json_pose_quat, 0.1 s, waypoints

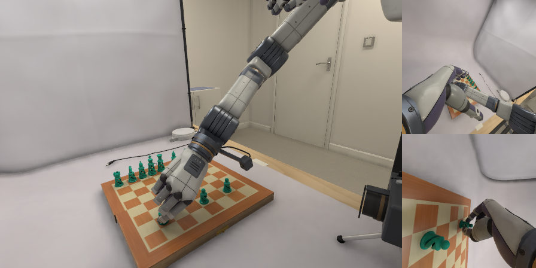R 710 -198 45, 55 -37 -75, 58 81 3, 4, tips 15 33 124, 16 60 126, 6 44 67, -10 41 60, -21 40 54. L 437 -118 429, -15 -81 -57, -98 18 0, 96, tips 15 12 123, 21 -106 124, 4 -106 125, -13 -107 122, -28 -104 102. Camera 801 152 325, -45 -84 -31, -87 49 -7
{"right": {"position": [0.710, -0.198, 0.045], "rotation": [0.340, 0.293, 0.889, -0.093], "gripper": 0.004, "thumb": [0.015, 0.033, 0.124], "index": [0.016, 0.060, 0.126], "middle": [0.006, 0.044, 0.067], "ring": [-0.010, 0.041, 0.060], "little": [-0.021, 0.040, 0.054]}, "left": {"position": [0.437, -0.118, 0.429], "rotation": [0.356, 0.568, -0.681, 0.295], "gripper": 0.096, "thumb": [0.015, 0.012, 0.123], "index": [0.021, -0.106, 0.124], "middle": [0.004, -0.106, 0.125], "ring": [-0.013, -0.107, 0.122], "little": [-0.028, -0.104, 0.102]}}

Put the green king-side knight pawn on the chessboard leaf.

{"right": {"position": [0.710, -0.198, 0.044], "rotation": [0.340, 0.295, 0.888, -0.095], "gripper": 0.002, "thumb": [0.015, 0.033, 0.125], "index": [0.016, 0.061, 0.126], "middle": [0.006, 0.044, 0.068], "ring": [-0.009, 0.041, 0.060]}}
